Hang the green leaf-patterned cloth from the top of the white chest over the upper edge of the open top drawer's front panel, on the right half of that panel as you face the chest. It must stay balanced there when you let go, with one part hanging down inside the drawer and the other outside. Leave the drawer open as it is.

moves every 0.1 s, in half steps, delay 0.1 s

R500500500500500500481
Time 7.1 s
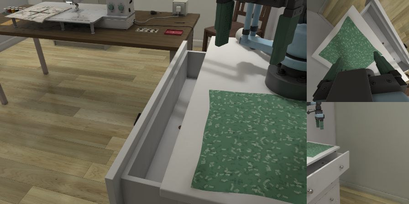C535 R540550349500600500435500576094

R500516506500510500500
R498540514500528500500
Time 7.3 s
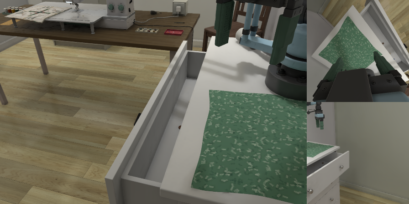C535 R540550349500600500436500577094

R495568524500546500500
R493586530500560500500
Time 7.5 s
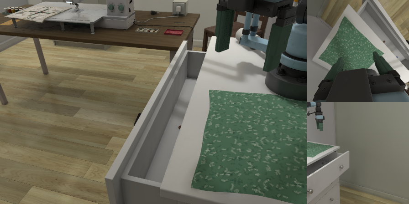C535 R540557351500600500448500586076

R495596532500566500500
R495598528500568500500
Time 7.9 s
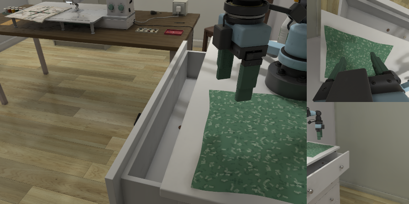C535 R539576357500600500492500600075

R497586516500558500500
R500570512500548500500
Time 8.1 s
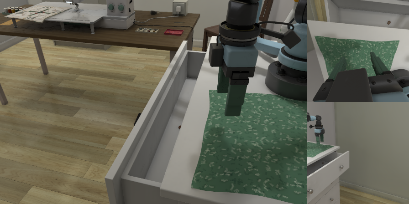C535 R538586358500600500513500599075

R500546506500532500500
R500522502
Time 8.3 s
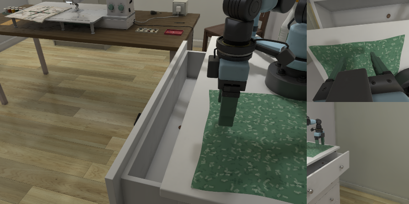C535 R538591359500600500526500597075

hold
hold
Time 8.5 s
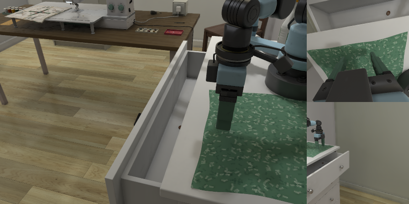C535 R538592359500600500527500596075

R500500500
R498512498
R498524496
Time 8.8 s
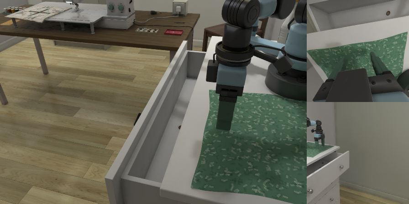C535 R538592359500600500527500596075

R498530496
R500526496
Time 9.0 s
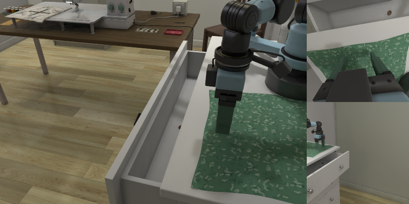C535 R538596359500600500527500596075

R500522498
R500518500
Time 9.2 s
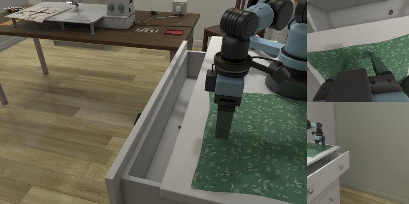C535 R538598358500600500527500596075

R500514502
R500510500
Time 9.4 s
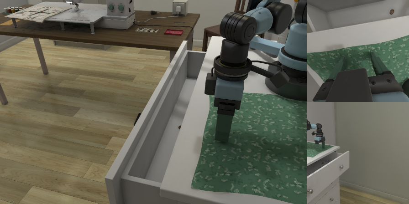C535 R538599359500600500527500596075

hold
hold
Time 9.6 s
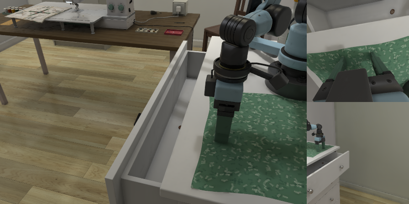C535 R538600359500600500527500596075

hold
R500502500
hold
R500502500
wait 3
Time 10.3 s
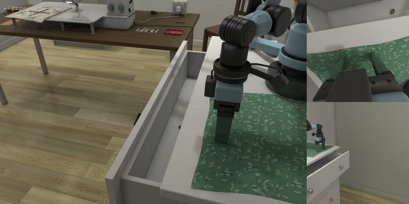C535 R538600358500600500527500596075

hold
R500502500500500500490
R500502500500500500490
R500502500500500500490
hold
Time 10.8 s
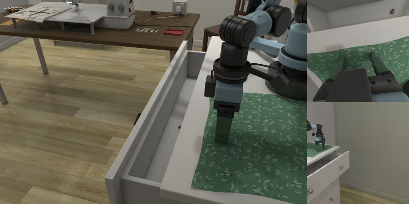C535 R538600358500600500527500596068

R500502500500500500490
R500502500500500500490
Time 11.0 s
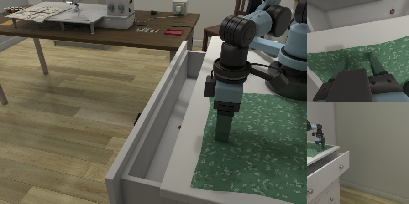C535 R538600358500600500527500596058

R500502500500500500490
R500502500500500500460
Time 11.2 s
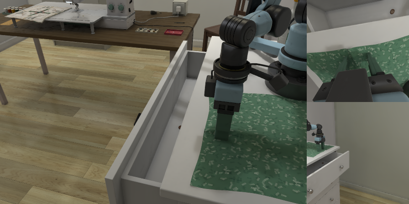C535 R538600358500600500527500596046

R500502500500500500460
R500502500500500500468
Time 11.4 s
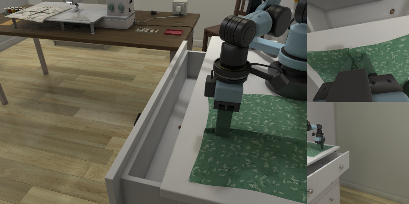C535 R538600358500600500527500596017

hold
hold
